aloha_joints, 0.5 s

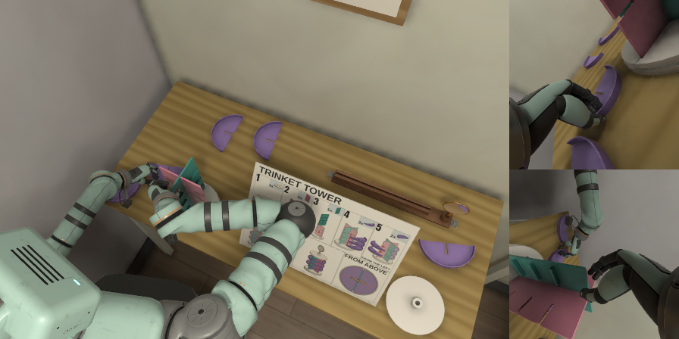R joints 66 43 -71 135 48 -91 49, 402 -20 240, 63 -17 -76, 31 95 4, 27, tips 12 20 104, 19 59 105, 5 59 105. L joints 20 18 -19 86 48 -55 0, 521 134 17, 18 -11 -98, -81 54 -21, 8, tips 13 -29 105, 20 -50 105, 5 -50 105. Torso joints 319. Base. Camera 1 -376 1222, 44 12 -89, 14 -99 -6
[0.344, 0.312, -0.326, 1.507, 0.838, -0.969, -0.008, 0.10, 0.013, -0.029, 0.105, 0.020, -0.050, 0.105, 0.005, -0.050, 0.105, 1.160, 0.754, -1.243, 2.356, 0.836, -1.594, 0.852, 0.33, 0.012, 0.020, 0.104, 0.019, 0.059, 0.105, 0.005, 0.059, 0.105, 0.319, 0.000, 0.000, 0.000]

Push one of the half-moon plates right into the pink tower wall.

[0.344, 0.313, -0.325, 1.508, 0.838, -0.970, -0.007, 0.00, 0.014, -0.044, 0.100, 0.019, -0.041, 0.103, 0.005, -0.041, 0.103, 1.160, 0.754, -1.243, 2.355, 0.835, -1.594, 0.852, 0.33, 0.013, 0.019, 0.104, 0.020, 0.058, 0.105, 0.006, 0.059, 0.105, 0.319, 0.000, 0.000, 0.000]
